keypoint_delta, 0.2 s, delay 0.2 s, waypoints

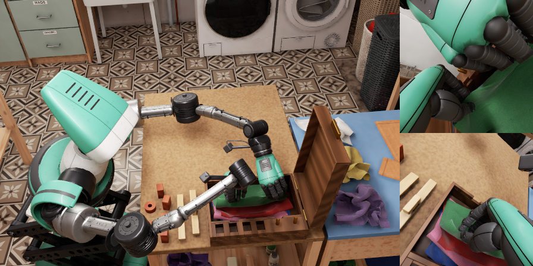R 52 1092 816, -4 99 -17, -6 16 98, 0, tips 14 46 122, 22 56 126, 3 48 125, -12 47 122, -28 49 110. L 187 1095 829, 32 94 -14, -1 15 99, 0, tips 14 -37 125, 19 -50 125, 4 -49 126, -12 -47 122, -27 -49 109. Base. Camera 1171, -3 70 72, 100 4 0

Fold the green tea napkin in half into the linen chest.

R501513481500498493500499492t503511495i499490496m501497499r500501500 L500512476501500504501501504t503480493i500511496m501507497r500500500 B500500500
